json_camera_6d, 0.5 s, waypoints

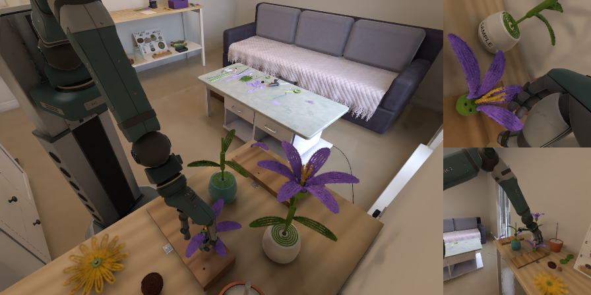R -60 214 530, -12 90 43, 91 28 -32, 30, tips 15 25 124, 24 69 126, 7 69 126. Base. Camera 1443, -1 -75 -66
{"arm": {"position": [-0.060, 0.214, 0.530], "rotation": [0.407, -0.348, 0.844, 0.905, 0.277, -0.322], "gripper": 0.030, "thumb": [0.015, 0.025, 0.124], "index": [0.024, 0.069, 0.126], "middle": [0.007, 0.069, 0.126]}, "base": [0.000, 0.000, 0.000]}

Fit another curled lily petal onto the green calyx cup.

{"arm": {"position": [-0.060, 0.202, 0.519], "rotation": [0.407, -0.338, 0.849, 0.904, 0.282, -0.321], "gripper": 0.030, "thumb": [0.015, 0.026, 0.124], "index": [0.024, 0.068, 0.126], "middle": [0.007, 0.069, 0.126]}, "base": [0.000, 0.000, 0.000]}
